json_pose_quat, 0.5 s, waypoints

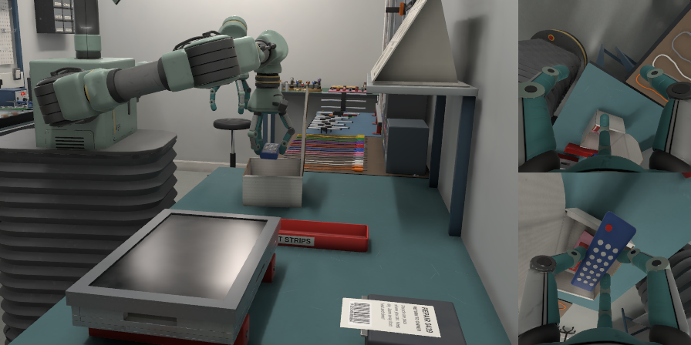R 479 -49 142, 0 -1 -100, -100 5 0, 46, tips 0 -38 147, 24 14 145, -23 14 145. L 353 370 190, 0 0 -100, 56 83 0, 112, tips 0 64 147, 55 -32 146, -55 -31 147. Base. Camera 539 -1358 404, -6 97 -24, 100 6 1
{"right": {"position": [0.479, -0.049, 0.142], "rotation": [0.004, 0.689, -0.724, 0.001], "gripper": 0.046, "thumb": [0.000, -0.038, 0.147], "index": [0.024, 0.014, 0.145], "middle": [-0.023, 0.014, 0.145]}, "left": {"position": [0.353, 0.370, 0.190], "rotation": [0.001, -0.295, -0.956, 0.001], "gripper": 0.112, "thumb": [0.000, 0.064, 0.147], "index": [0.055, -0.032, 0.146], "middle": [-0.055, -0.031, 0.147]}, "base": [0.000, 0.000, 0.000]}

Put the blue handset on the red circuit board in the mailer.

{"right": {"position": [0.489, 0.022, 0.077], "rotation": [0.001, 0.694, -0.720, 0.000], "gripper": 0.030, "thumb": [0.000, -0.019, 0.141], "index": [0.024, 0.003, 0.143], "middle": [-0.021, 0.002, 0.142]}, "left": {"position": [0.353, 0.369, 0.191], "gripper": 0.113, "thumb": [0.000, 0.065, 0.147], "index": [0.056, -0.032, 0.146], "middle": [-0.055, -0.032, 0.147]}}
